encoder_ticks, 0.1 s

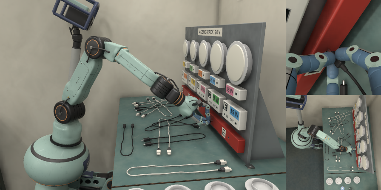R joints 30 14 98 -102 -28 -90, 634 -228 867, 78 1 -62, -62 0 -78, 4, tips 0 -6 140, 11 5 144, -11 5 144. Torso joints 24. Base. Camera 319 -1088 1252, 4 96 -29, 100 -6 -4
2387,2206,3158,885,1731,1026,4,0,-6,140,11,5,144,-11,5,144,24,0,0,2048

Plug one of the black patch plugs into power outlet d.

2389,2203,3163,891,1730,1019,1,0,-5,140,-11,-1,131,11,0,131,24,0,0,2048
